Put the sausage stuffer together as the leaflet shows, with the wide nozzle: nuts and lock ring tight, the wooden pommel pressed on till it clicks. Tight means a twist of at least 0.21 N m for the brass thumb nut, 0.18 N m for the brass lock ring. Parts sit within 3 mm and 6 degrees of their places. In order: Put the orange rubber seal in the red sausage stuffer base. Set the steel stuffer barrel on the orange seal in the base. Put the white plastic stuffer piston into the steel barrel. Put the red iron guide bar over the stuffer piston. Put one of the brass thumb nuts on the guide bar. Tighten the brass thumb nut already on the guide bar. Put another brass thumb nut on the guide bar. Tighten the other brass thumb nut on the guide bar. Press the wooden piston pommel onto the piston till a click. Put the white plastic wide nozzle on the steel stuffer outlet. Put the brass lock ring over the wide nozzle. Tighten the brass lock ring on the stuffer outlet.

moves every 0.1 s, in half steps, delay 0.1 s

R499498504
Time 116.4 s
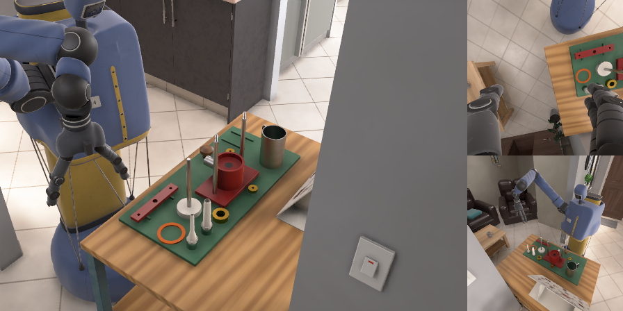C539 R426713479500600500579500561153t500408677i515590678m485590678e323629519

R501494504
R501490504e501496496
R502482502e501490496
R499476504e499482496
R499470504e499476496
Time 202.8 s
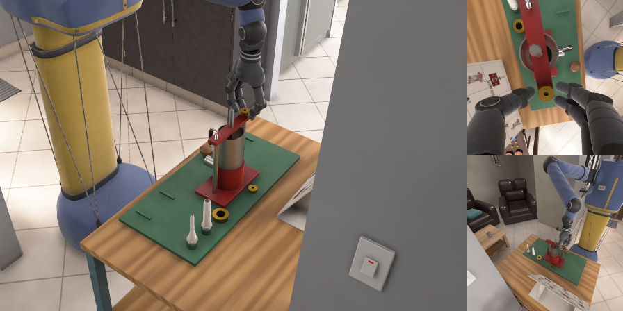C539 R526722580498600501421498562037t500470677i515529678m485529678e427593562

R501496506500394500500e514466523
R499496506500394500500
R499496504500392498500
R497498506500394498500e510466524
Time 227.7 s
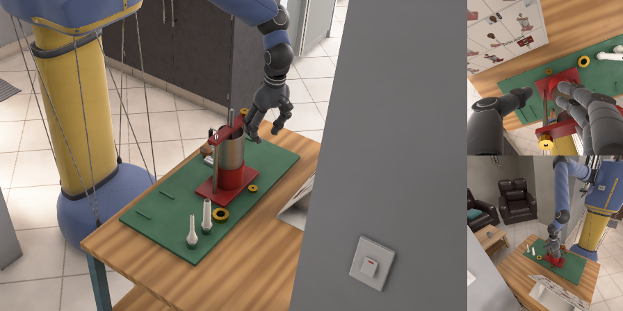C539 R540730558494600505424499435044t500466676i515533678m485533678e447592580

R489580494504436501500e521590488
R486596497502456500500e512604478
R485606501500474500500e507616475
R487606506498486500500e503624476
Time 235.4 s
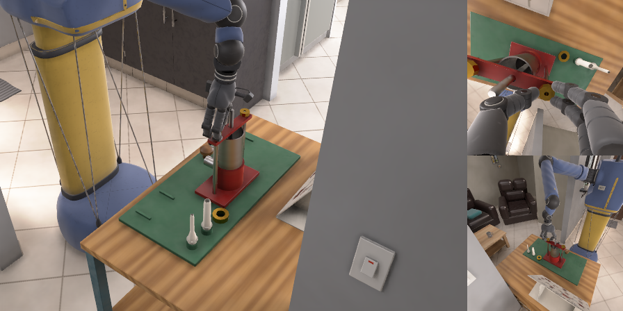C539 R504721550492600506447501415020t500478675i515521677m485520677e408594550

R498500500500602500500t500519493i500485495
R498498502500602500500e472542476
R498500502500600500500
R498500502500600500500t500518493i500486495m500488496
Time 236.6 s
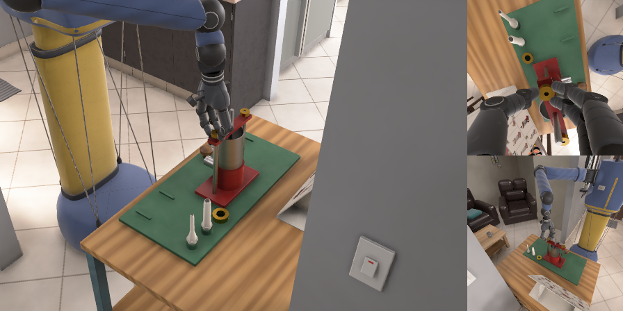C539 R504721549509599504459500591020t500478675i515521677m485520677e389614539

R497498506500594500500
R497500506500592500500
R499498506500594500500e506518499
R499498506500594500500
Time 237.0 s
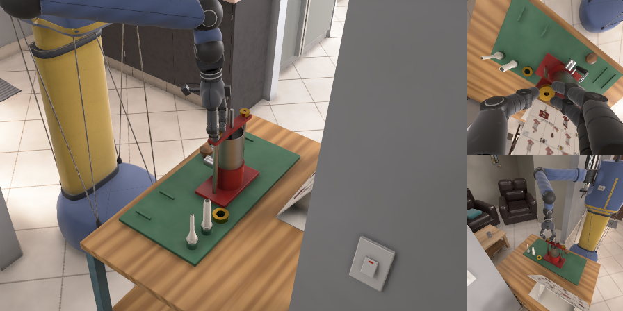C539 R503721549510599498527499596021t500478675i515521677m485520677e389618538

R499498506500594500500
R499498506500594500500e523512506
R499498506500594500500
R501498506500590500500e530488512
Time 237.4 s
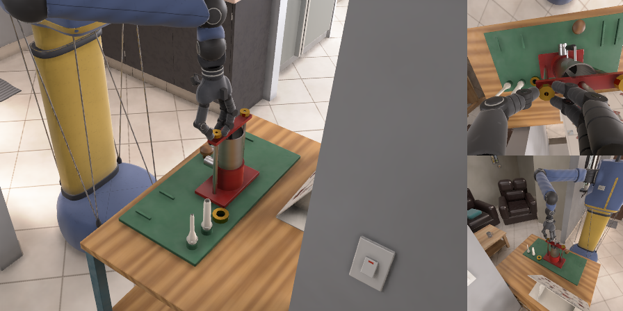C539 R503721549506600493582499557021t500478675i515521677m485520677e392620539

R501498506500590502500e534478515
R501498506500590502500e537468517
R501498504500592500500e532480514
R501498504498592500500e530482514
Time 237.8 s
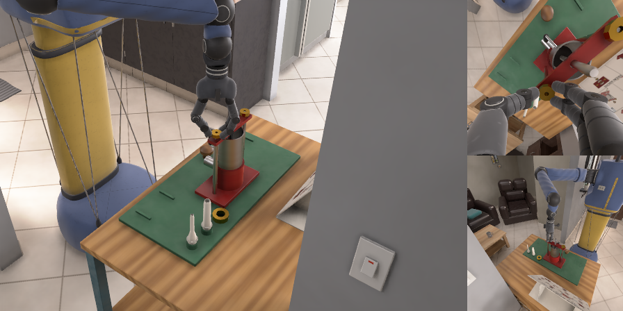C539 R503721550500600491600500494021t500478676i515521677m485520677e399614542

R501498504500592500500e530488514
R501498504500594500500
R501498504500594500500e528492513
R502498502500594502500e526490513
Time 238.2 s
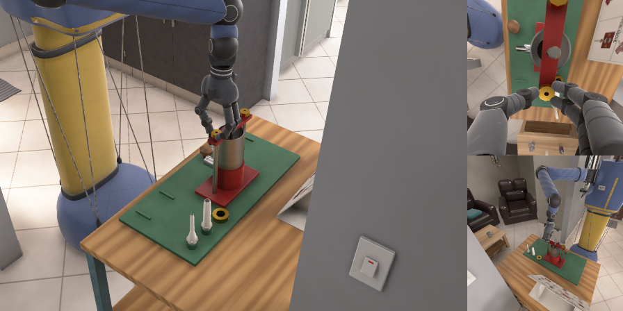C539 R503722550494600494573500432020t500478676i515521677m485520677e403611545

R502496502500588502500
R500498502500554500500
hold
R498498502500502500500
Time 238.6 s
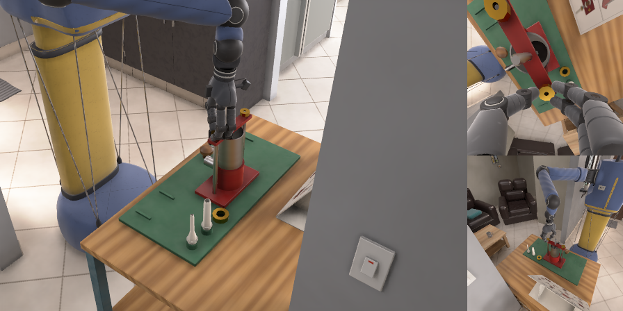C539 R503721550492600497539501408020t500478676i515521677m485520677e405612545

hold
R499498504t500512496i500490497m500492498e506498503
Rt500504499i500497499m500497499e507488505
R499496504498494500500t500499500i500501500m500501500
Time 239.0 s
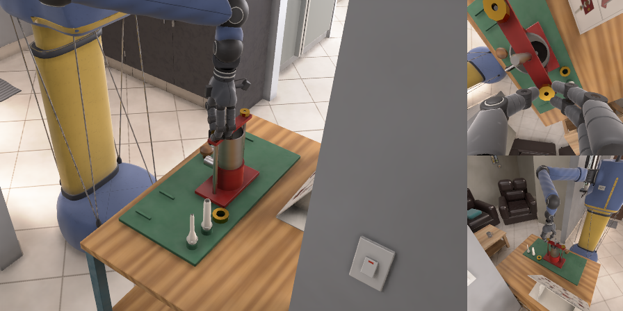C539 R503721550492600497539501408021t500477676i515522678m485520677e406610546

R497496504500480500500t500498500i500502500m500502500e507476507
R497496504500464500500t500497500i500503500m500503500e500490502
R497496504500436498500t500496500i500504500m500504500
R496498501500410498500t500496500i500505500m500505500e487492495
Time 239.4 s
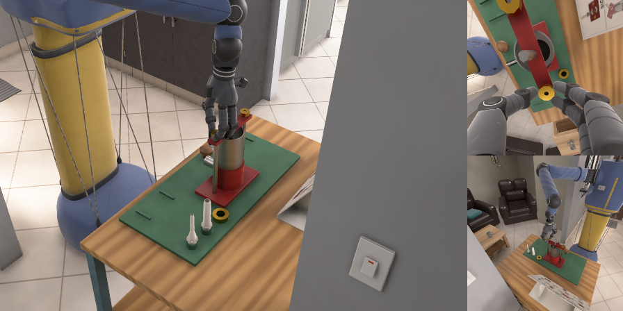C539 R503722550493600495562500422028t500474676i515525678m485524677e404608546

R496494501500396498500t500496500m500505500
R498496502500396498500e486482497
R497498504502396500500
R500496502502398500500e486480499
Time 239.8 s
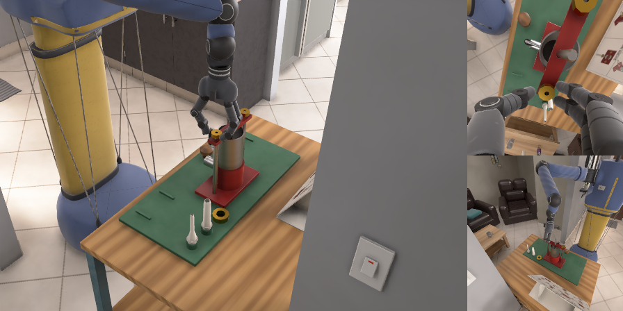C539 R503721550499600492599500486036t500470676i515529678m485528677e401603545

R498498502502400500500
R498496500502402500500
R498496500502400500500e488484500
R500496500502400500500
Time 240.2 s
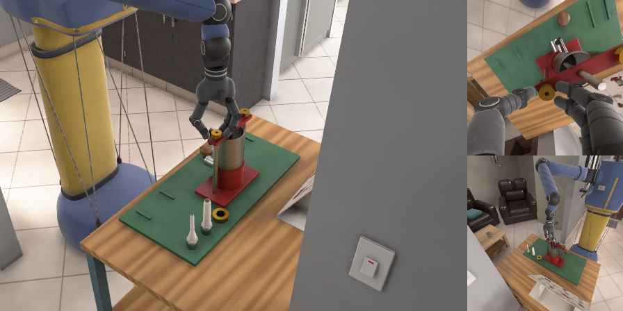C539 R503722549504600495583500556037t500470676i515529678m485528677e397598545

R502496502500400500500e497482504
R502498502500402500500
R502496502500400500500e505482507
R502496502500402500500
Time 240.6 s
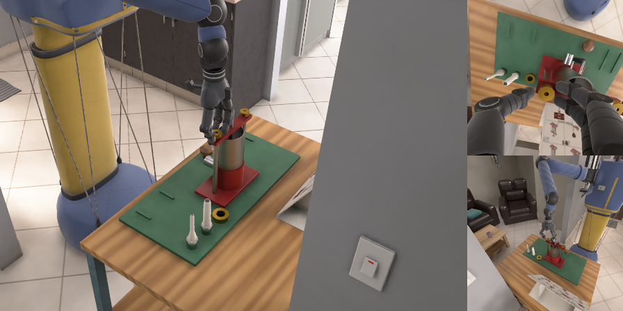C539 R503722549506600498533500595037t500470676i515529678m485528677e397595546

R502496502500400502500e517474516
R502496502500400502500
R501496504500400502500
R501498504500400500500e525476519
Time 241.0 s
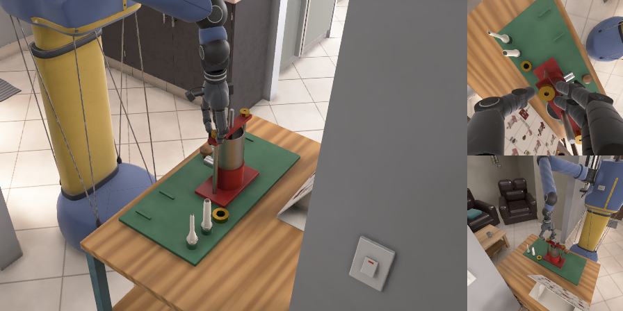C539 R504722549504600503452500588037t500470676i515529678m485528677e400587549

R502496502498400500500
R501494504498396500500
R501496506498396500500e533468531
R501496506498396500500
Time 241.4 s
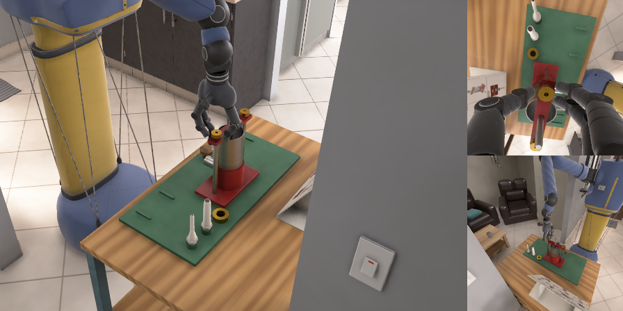C539 R504722549502600504405501531037t500470676i515529678m485528677e406579555

R499496506498398500500
R499496504498400500500
R499496504498400500500e519490516
R497496504496402497500e509502504
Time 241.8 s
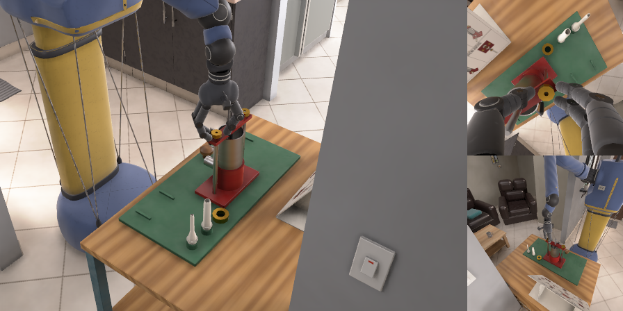C539 R504721550500600503409501458037t500470676i515529678m485528677e411573561

R497498506498402498500e504508499
R497498506498400498500e506508499
R499498506498400498500e504506499
R499496506498400498500e503508496
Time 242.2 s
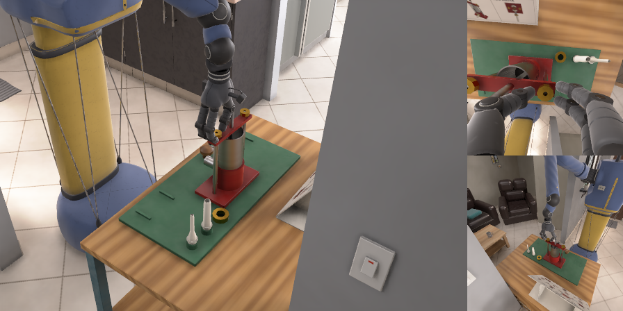C539 R504722550500600501460501408037t500470676i515529678m485528677e410573561

R497496506498400500500e503510496
R497496504500414500500e503510496
R497498504500450500500
hold
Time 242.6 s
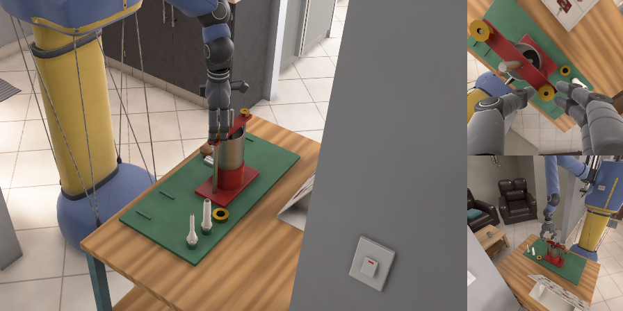C539 R504721550500600501516501401037t500470676i515529678m485528677e410573561

R499498504500498500500
hold
hold
R501496504500502500500t500504500i500496500m500496500e500516492
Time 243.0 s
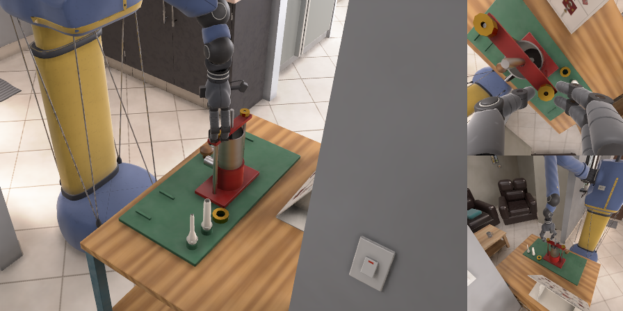C539 R503722550500600501519501402037t500470676i515529678m485528677e410573561

R501496504500506500500e496522487
R500498502500516500500i500496501m500496501e496522487
R500498502500528500500t500504500i500496500m500496500
R501496504500558500500i500495500m500496500
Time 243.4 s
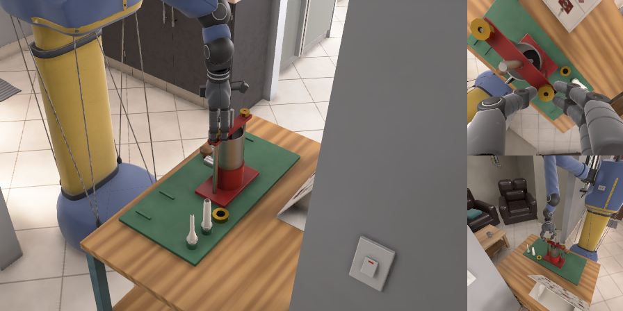C539 R504722550500600501511501401029t500474676i515525678m485525678e409575559

R501496504498590500500t500504501m500496500
R501496504500604500500t500502499i500497499m500498499
R502498502500606500500t500511496i500492497m500491497
R502498502500606502500t500518492i500486495m500486495
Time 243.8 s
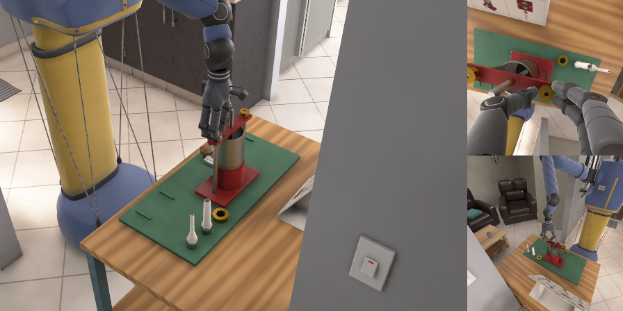C539 R504722550501600501440501420022t500477676i515521678m485522678e405583553

R500498502500606502500t500515494i500488496m500487496e499540484
R500496502500606500500t500516494i500488496m500487496
R500496502500604500500t500515494
R500496502500600500500i500489496m500488496e500536488
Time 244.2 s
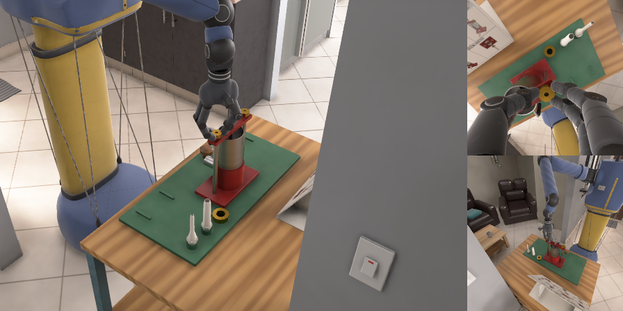C539 R504722550501600501401501484019t500478675i515520677m485520677e402591549

R500496502500602502500t500514495
R500496502500602502500i500490497m500489497
R499496504500602500500t500513496
R499496504498602500500e496534489
